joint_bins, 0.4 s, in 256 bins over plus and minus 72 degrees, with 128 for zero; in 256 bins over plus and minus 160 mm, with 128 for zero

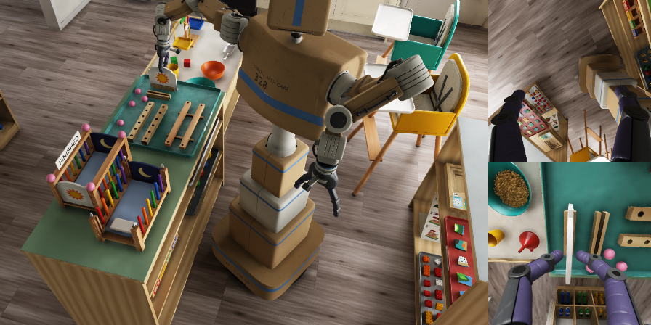R joints 101 111 -133 61 -53 11 16, 32 -753 137, 5 -9 -99, 87 50 0, 17, tips 0 -17 146, 0 17 147. L joints -19 146 15 119 -48 37 -118, 324 373 416, 0 0 -100, 0 -100 0, 126, tips 0 75 146, 0 -74 147. Torso joints 658. Base. Camera 1037 700 1439, -49 -43 -76, -69 72 4

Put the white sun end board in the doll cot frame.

170 134 112 107 116 114 103 31 128 127 129 128 131 128 129 128 128 128 128 128 128 255 128 128 128 128 128 128 127 128 128 128
